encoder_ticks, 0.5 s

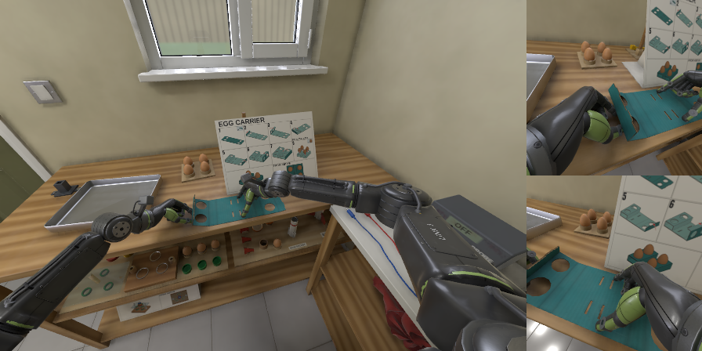R joints 72 39 -86 91 54 -40 75, 588 -77 15, 1 51 -86, 100 -2 0, 61, tips 17 -7 124, 17 94 127, 6 43 74, -10 41 66, -22 39 60. L joints 45 41 -50 91 69 -41 45, 572 107 19, -2 -71 -71, -100 3 0, 9, tips 15 -30 125, 15 -64 125, 6 -44 74, -10 -40 66, -21 -39 60. Torso joints 335. Base. Camera 103 -24 518, 76 -22 -61, -28 -96 0
2867,2492,1073,3080,2663,1591,2898,61,17,-7,124,17,94,127,6,43,74,-10,41,66,-22,39,60,2559,2515,1483,3078,2835,1577,2559,9,15,-30,125,15,-64,125,6,-44,74,-10,-40,66,-21,-39,60,335,0,0,2048

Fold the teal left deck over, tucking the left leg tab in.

2856,2488,1068,3075,2647,1596,2904,63,13,-4,124,13,105,122,6,43,74,-10,41,66,-21,39,60,2595,2485,1482,3112,2775,1527,2646,9,15,-29,125,14,-65,125,6,-44,74,-10,-40,66,-21,-39,59,335,0,0,2048
